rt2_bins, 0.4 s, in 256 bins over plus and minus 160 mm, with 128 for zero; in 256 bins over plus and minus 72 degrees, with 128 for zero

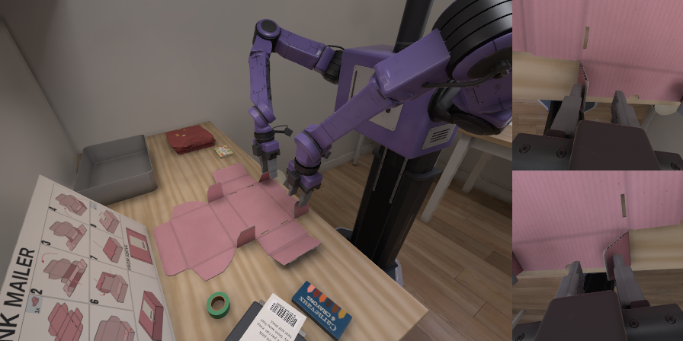R 420 -115 66, -3 18 -98, 14 -97 -19, 41. L 398 46 67, 3 -18 -98, 14 -97 18, 40. Base. Camera 707 511 550, -29 -77 -57, -92 38 -5

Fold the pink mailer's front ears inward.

0 125 150 103 131 129 128 175 131 106 103 125 127 128 176 128 128 128
